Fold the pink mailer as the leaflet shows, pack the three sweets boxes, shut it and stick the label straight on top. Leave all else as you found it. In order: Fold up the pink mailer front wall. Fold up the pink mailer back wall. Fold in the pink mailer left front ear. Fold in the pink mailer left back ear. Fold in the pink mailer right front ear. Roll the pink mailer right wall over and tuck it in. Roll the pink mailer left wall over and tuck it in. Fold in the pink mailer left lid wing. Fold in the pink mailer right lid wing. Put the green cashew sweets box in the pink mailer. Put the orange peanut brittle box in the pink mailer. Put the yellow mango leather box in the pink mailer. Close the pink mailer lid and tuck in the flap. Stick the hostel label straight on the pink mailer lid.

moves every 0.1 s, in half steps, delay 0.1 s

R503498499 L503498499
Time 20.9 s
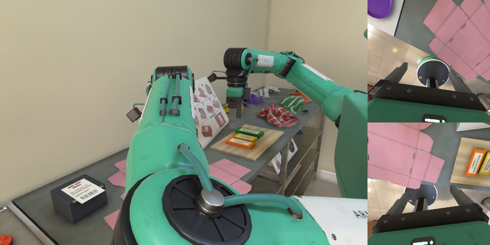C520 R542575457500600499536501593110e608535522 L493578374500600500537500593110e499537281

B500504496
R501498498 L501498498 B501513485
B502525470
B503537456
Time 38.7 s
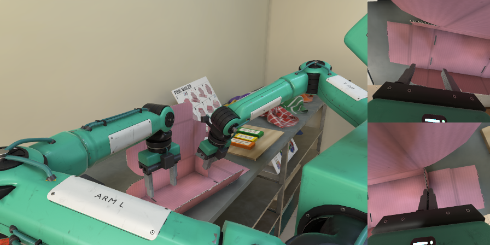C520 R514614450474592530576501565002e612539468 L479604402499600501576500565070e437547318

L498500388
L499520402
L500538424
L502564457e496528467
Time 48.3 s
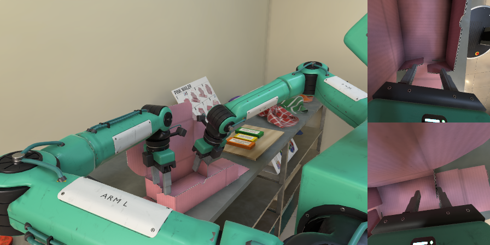C520 R508613447468591526575508565045e609541468 L479608410501600498553498415062e439552326

R460492489488502528500
R460494493490502525500
R462494501492500518500
R469496505494500510500
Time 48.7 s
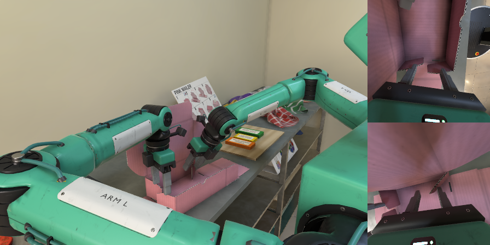C520 R499611445450585518573529563045e611546470 L479608410501600498553498415062e439552326

R497498501498500499500
R529502494504498489500e504484498
R549504498506496478500e509472496
R560502509504496465507
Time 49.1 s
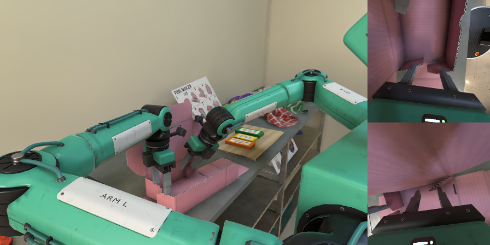C520 R498611445450585517572530563045e611546470 L479608410501600498553498415062e439552326

R566480522502496460500
R571456525502496460506
R581454519498498464500
R590466508493500468506
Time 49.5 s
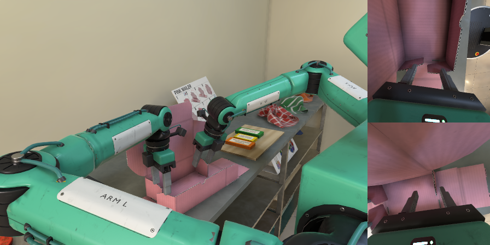C520 R512607449473595518575509565058e614538468 L479608410501600498553498416062e439552326

R602482494487500474500
R611496483483500481505
R615502481482500483500e581510503
R608510481482500483500e576512500
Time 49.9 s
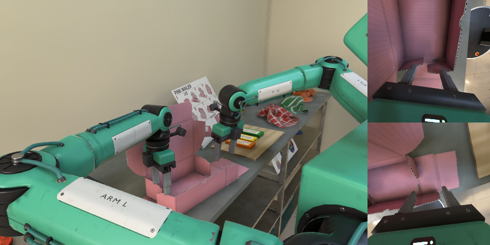C520 R530603449490599511576500565069e627537469 L479608410501600498553498416062e439552326

R575536486486500488500e549522503
R536558493
R497546512498500496500
R469524530
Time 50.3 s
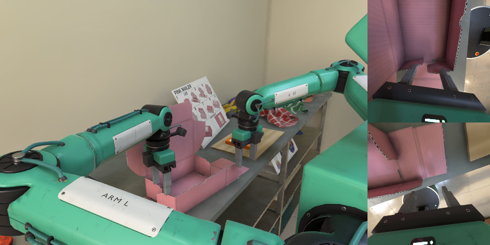C520 R549610445499600501576501566069e639541469 L479608410501600498553498415062e439552326

R447508536
R438504531
R430502513e429494499
R428500493
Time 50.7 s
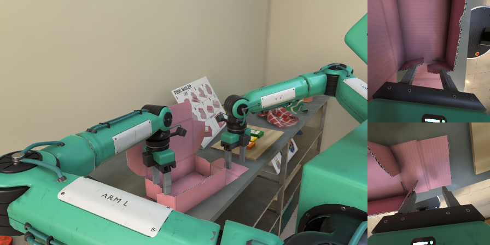C520 R541613452500600500575500566069e630543470 L479608410501600498553498415061e439552326

R436498475
R452498463
R466498455500500500503
R478498450500500500503
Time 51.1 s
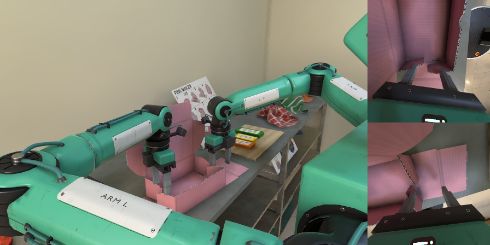C520 R526613448500600500576500566068e616542469 L479608410501600498553498415062e439552326

R491498451
R501498459
R501500491
R500500528
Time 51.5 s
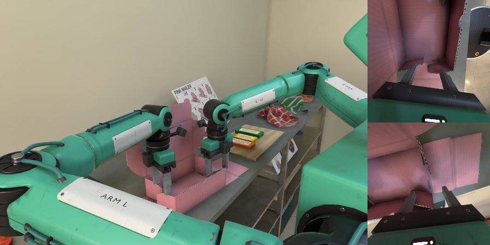C520 R524613439500600500576499566071e610541468 L479608410501600498553498415062e439552326

R510500550e527504506
R524500558e535504507
R541500572499498502500e557510510
R558500584499496502500
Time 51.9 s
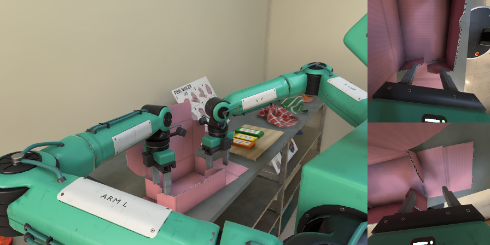C520 R526613448500600500576500565071e615541469 L479608410501600498553498416062e439552326

R571504589497490505500
R571510585493486508500
R546508552
hold
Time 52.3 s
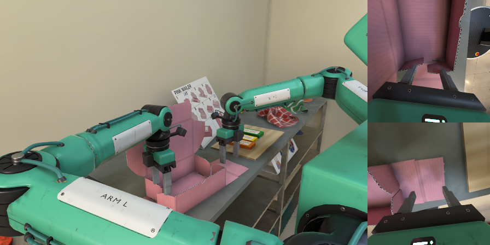C520 R539615466496600497571505570071e634547471 L479608410501600498553498416062e439552326

R498498499
hold
R498502499
R494520499500496500500
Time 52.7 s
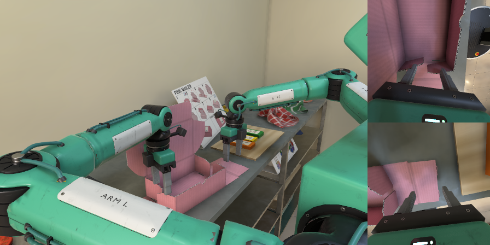C520 R541615469495600496570506571071e637548471 L479608410501600498553498415062e439552326

R490538501500492500500e482512503
R491540499e482512503
R495528497e489512503
R498516496e492508502
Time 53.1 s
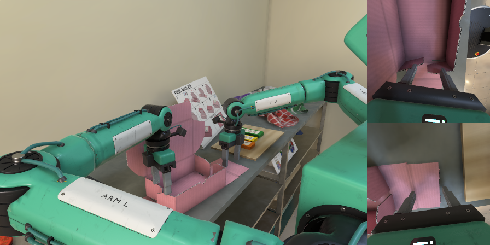C520 R540621469496600496568506573071e634550472 L479608410501600498553498415062e439552326

R496510495
R492504493
R492500491502500501500
R493498492508500509500
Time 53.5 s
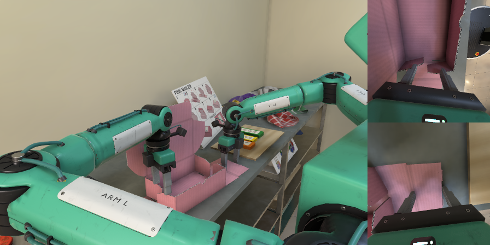C520 R539624468496600496568506573072e633550472 L479608410501600498553498415062e439552326

R494496494516500516497
R494496494519500520500
R494496494517504519500
R493494496508516514500
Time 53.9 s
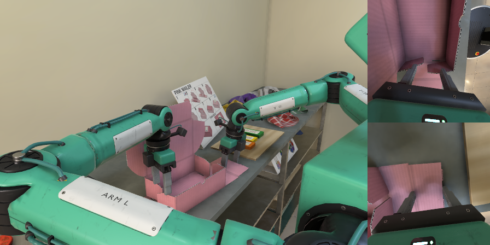C520 R539624468487599507568504573073e637550472 L479608410501600498553498415062e439552326

R490492497498526508500
R490484497495520504500
R492476493e497486498
R491466488501500503500
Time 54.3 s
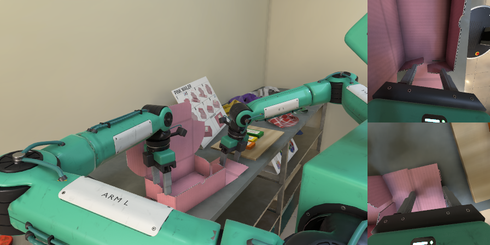C520 R538622469482598512577506563072e638550471 L479608410501600498553498415062e439552326

R488458484502498504500
R483458481503498506500
R479462476507496508500
R479468476508494509500
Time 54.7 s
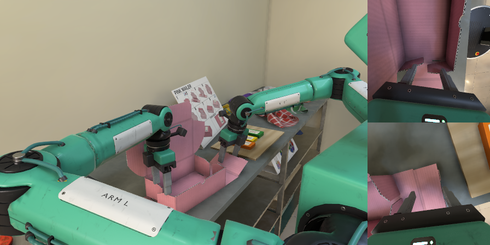C520 R536614467480597514577506564072e638546471 L479608410501600498553498415062e439552326

R481474477508494509482
R482484478
R483496481502498501468
R488510489503498495500
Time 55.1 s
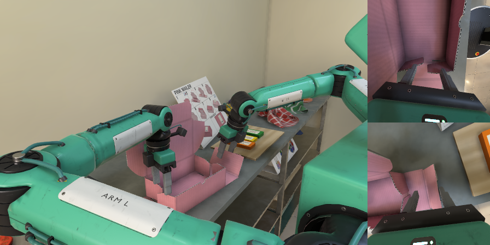C520 R533609463475595519574506567055e637544470 L479608410501600498553498415062e439552326

R496516495506498490500
R501512498
hold
R499500497498498499500
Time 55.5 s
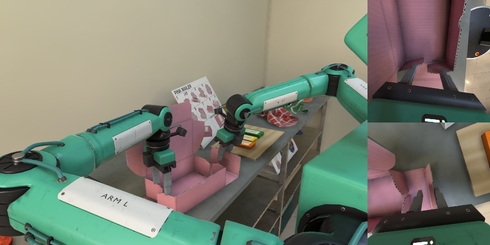C520 R532611463480595522574500568033e633543470 L479608410501600498553498415062e439552326

R499500497500498500481
R499500497500500500500
hold
hold
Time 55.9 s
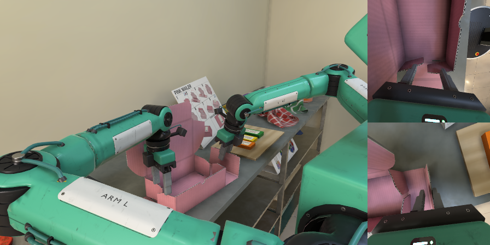C520 R532611463480595522573500568021e633543470 L479608410501600498553498415062e439552326

R499502497500500500486
hold
hold
hold
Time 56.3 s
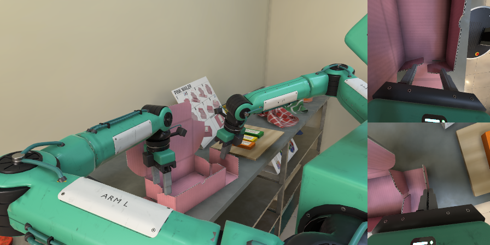C520 R532611462480596521573500568002e633543470 L479608410501600498553498415062e439552326

R499492497
R498480496e493486496
R493464492502500497500
R486454488506500494500
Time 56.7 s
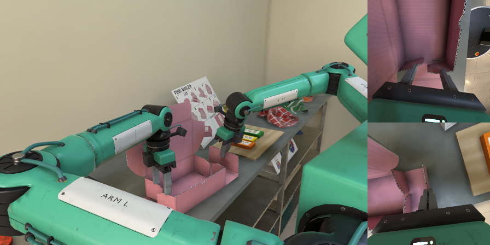C520 R532608462480596522573500568002e633542470 L479608410501600498553498415062e439552326

R478450478507500492500
R470446471509500492500
R461450464509500492500
R454458460510500490500
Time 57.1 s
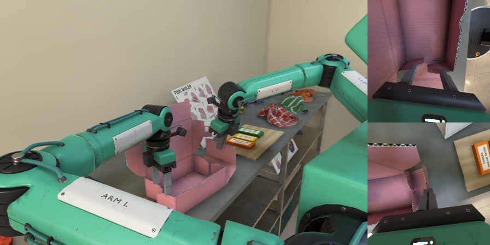C520 R528599459486595527573491568002e624534468 L479608410500600498554499416062e439552326

R455470458511500488500e418462474
R456480461513500489500
R463488467509500492500
R473496475507500495514
